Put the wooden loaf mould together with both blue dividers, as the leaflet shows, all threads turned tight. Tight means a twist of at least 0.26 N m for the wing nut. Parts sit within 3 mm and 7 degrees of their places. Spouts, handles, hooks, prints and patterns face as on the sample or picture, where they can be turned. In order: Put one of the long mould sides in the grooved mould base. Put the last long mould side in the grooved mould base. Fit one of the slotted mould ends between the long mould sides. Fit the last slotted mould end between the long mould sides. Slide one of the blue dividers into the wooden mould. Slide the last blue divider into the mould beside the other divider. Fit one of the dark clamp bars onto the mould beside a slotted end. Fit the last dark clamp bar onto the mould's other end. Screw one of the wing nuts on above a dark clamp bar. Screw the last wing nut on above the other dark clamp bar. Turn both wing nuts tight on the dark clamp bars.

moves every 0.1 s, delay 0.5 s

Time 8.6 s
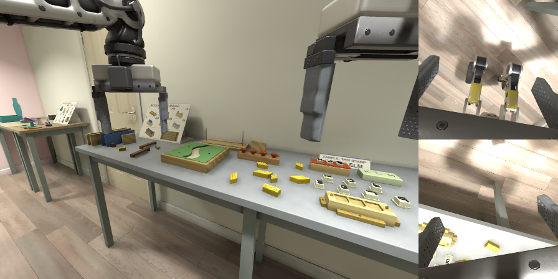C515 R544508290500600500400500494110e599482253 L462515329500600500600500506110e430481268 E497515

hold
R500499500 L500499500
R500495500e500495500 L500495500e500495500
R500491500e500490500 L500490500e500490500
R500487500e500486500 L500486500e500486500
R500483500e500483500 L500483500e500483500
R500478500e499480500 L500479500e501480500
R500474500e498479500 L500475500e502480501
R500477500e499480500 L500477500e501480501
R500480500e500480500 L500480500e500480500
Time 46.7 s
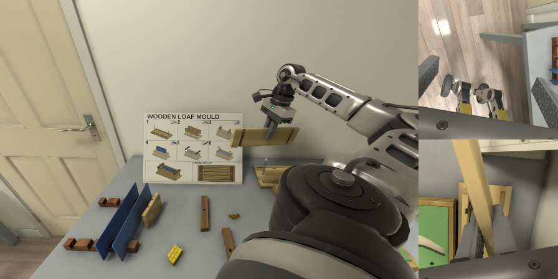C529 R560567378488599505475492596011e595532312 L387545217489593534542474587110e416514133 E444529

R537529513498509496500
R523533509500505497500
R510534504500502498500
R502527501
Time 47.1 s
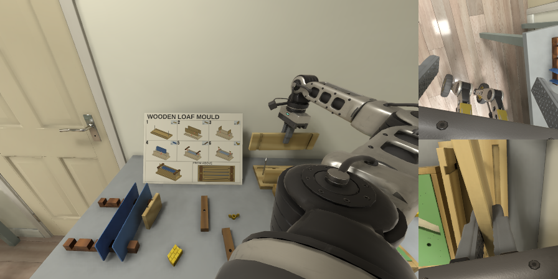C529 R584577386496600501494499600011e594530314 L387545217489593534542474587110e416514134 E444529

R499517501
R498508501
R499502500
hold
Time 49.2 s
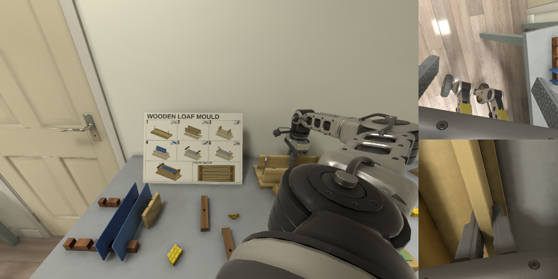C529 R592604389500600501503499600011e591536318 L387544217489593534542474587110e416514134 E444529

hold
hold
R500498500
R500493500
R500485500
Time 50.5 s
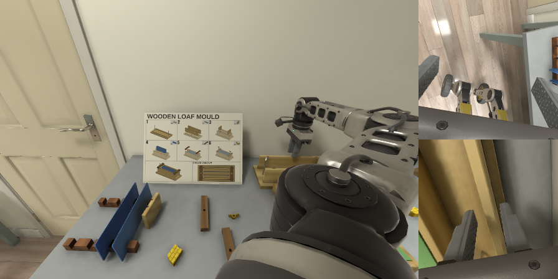C529 R589586388500600500507500600028e592532316 L387544217489594534542474587110e416514134 E444529

R448505480499519500500
R448504480500519500500e497501505
R448504480500519501500e496503507
R448504480500519501500e491503514
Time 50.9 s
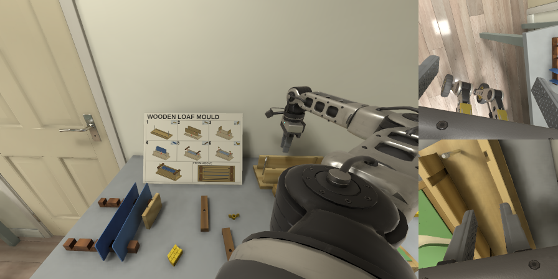C529 R573582381500600501527499596028e595532312 L387545217489594534542474587110e416514134 E444529

R449505480499519500500
R449504480500519501500
R449504480500519501500
R449504480500519500500
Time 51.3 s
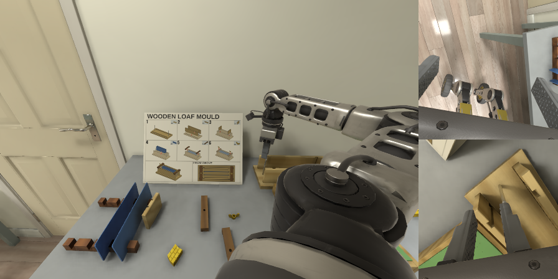C529 R550584372500600501553499585028e594531314 L387544217489594534542474587110e416514134 E444529

R449504481500519500500
R449504481500519501500
R449504480500519501500
R449504480499519500500
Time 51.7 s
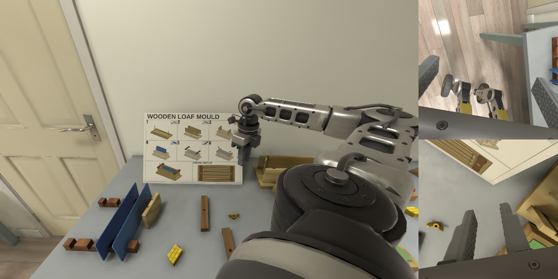C529 R528586363500600501575499567028e587532323 L387544217489594534542474587110e416514134 E444529

R449504481499519500500
R449504481500519501500
R449504480500519501500
R449504480500519500500e451504517
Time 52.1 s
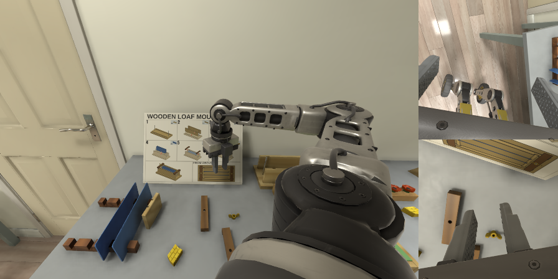C529 R505588354500600501590500543028e574533335 L387544217489594534542474587110e416514134 E444529

R450504481500519500500e449501513
R451503481501518500500e449503508
R459504484500516500500e458505504
R468505487500512501500
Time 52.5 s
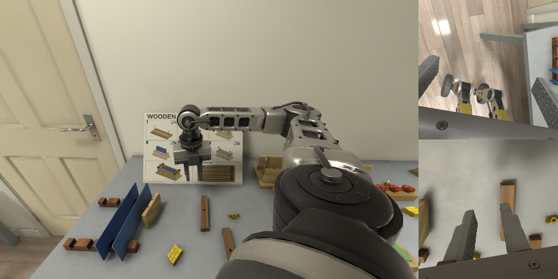C529 R482590345500600500599500516028e554537345 L387544217489594534542474587110e416514134 E444529

R481506493500507501500
R491506497500504501500
hold
R500501500500500500500
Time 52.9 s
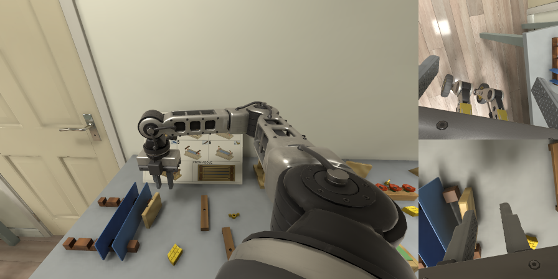C529 R462591337501600500599499489028e532538349 L387544217489593534542474587110e416514134 E444529

hold
hold
R500505500500500500493
R500511501
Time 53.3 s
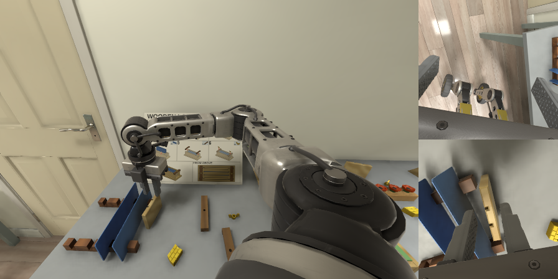C529 R456594335500600500598500482028e527539349 L387544217489594534542474587110e416514134 E444529

R500519501
R501524501
R501522500
R500517500
R500512500
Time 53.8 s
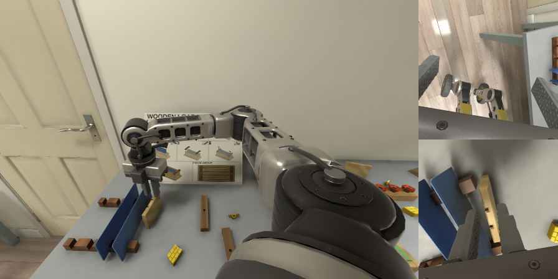C529 R456597335500600500598500482021e527540349 L387544217489594534542474587110e416514134 E444529

R500509500
R500505500
hold
hold
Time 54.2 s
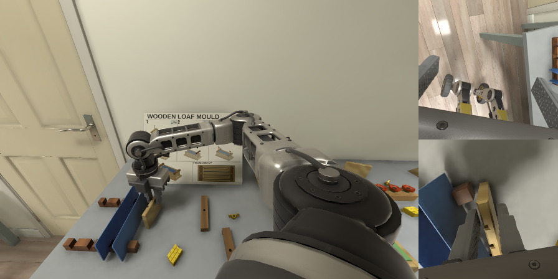C529 R456605335500600500598500482021e527544348 L387544217489594534542474587110e416514134 E444529

R500500500500500500479
hold
hold
hold
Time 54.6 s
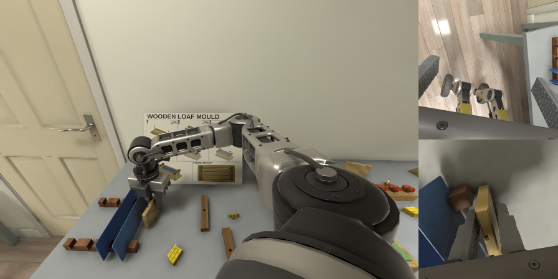C529 R456608335500600500598500482021e526545348 L387544217489594534542474587110e416514134 E444529

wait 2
R500495500
R500488500
R501477501
R504469502
R512467506
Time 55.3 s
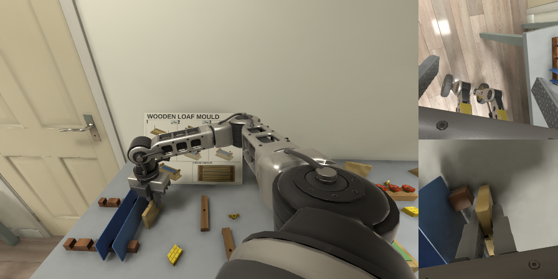C529 R456608335500600500598500482011e526545348 L387544217489594534542474587110e416514134 E444529

R521470510
R532479515
R539488518
R541494520
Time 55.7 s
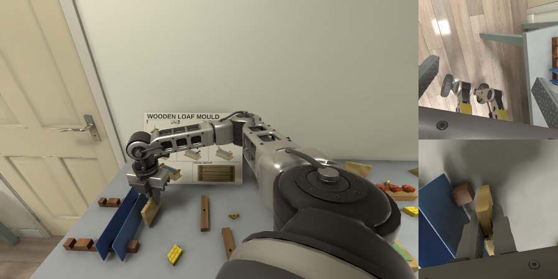C529 R457600335500600500598500482011e528541348 L387544217489594534542474587110e416514134 E444529

R540496519
R533498515
R525500511
R514503507
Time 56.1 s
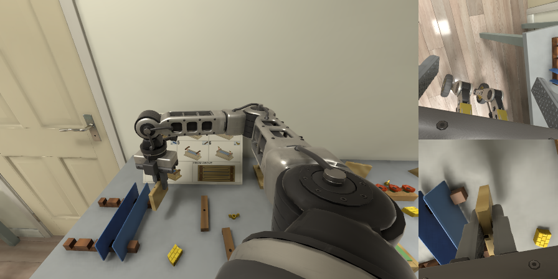C529 R470589342500600500598500482011e542538348 L387544217489594534542474587110e416514134 E444529

R506504503
R501503501
hold
hold
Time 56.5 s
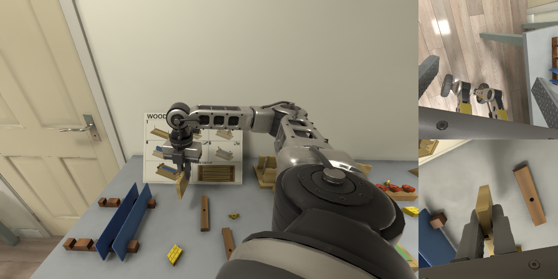C529 R483588348500600500598500482011e556536344 L387544217489593534542474587110e416514134 E444529

hold
R500500500 B498500502
B494500509
B488500518
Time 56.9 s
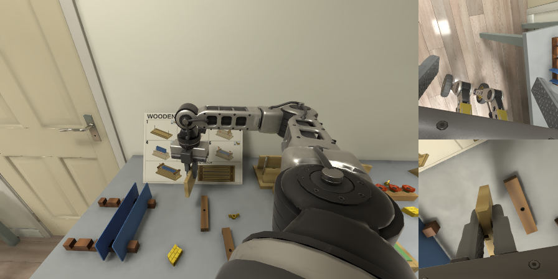C529 R486589350500600500598500482011e558536344 L387544217489594534542474587110e416514134 E444529

B481500528
B475499537
L501499498 B470498546
R500500500 B465498554
R499500500 B460498560
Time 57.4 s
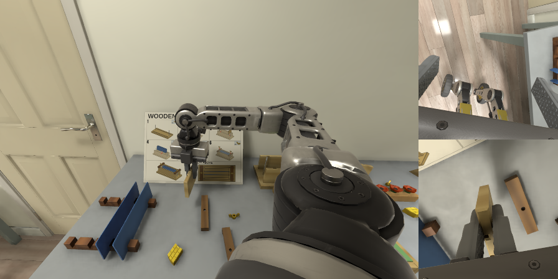C529 R486589350500600500598500482011e558536343 L387544217489594534542474587110e418514132 E444529

L500500499500499500500 B456498566
B453497571
B451496575
L501500500 B449496577
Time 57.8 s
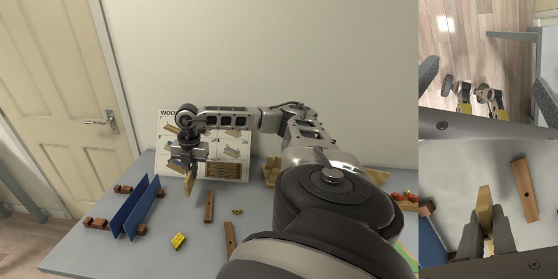C529 R486589350500600500598500482011e557536343 L387544217489594534542474587110e420514130 E444529

B448496578
R500499499 B448496579
B448496578
B450497576
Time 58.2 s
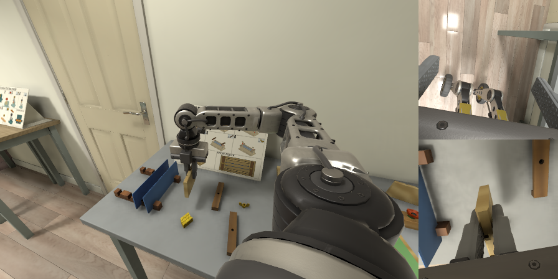C529 R486589350500600500598500482011e558536344 L387544217489594534541473587110e416514133 E444529

B452497573
B455497568
B459497563
B463498556
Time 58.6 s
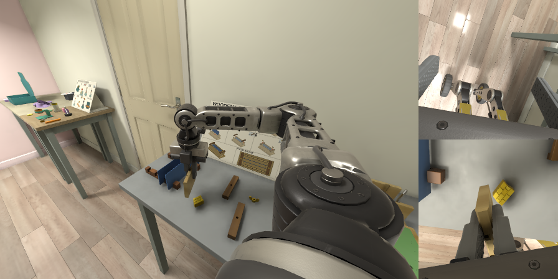C529 R486589350500600500598500482011e556536344 L387544217489593534541473587110e421514129 E444529

R500501501 B468499549
B473499541
B479499532
R501500501 L500500502 B485500523
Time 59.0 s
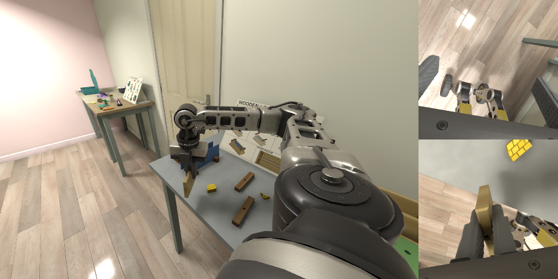C529 R486589350500600500598500482011e556536344 L387544217489593534541473587110e420514130 E444529

B491500513
hold
L499500501499501500500 B500500494
B501500485
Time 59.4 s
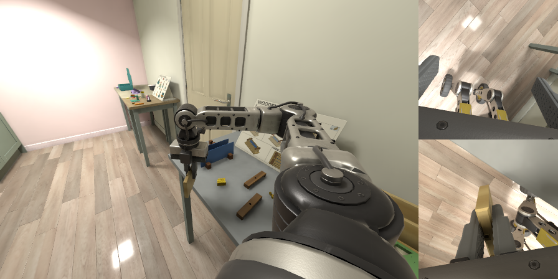C529 R486589350500600500598500482011e557536344 L387544217489593534541473587110e418514132 E444529

B500500476
R502500500 L501500501 B500500468
B500500460
B500500453
